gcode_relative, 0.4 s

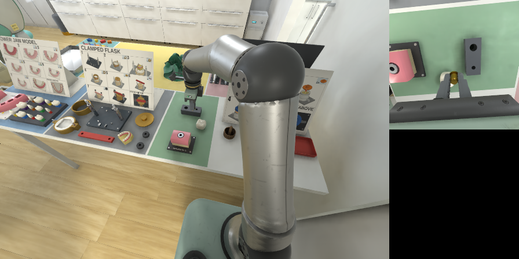R 504 289 111, 1 1 -100, 100 1 1, 15. Camera 4 166 605, 59 13 -80, 22 -98 0

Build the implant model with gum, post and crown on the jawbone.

G91 G1 X-91.2 Y11.6 Z15.3 A0.0 B0.0 C0.0 S0.3
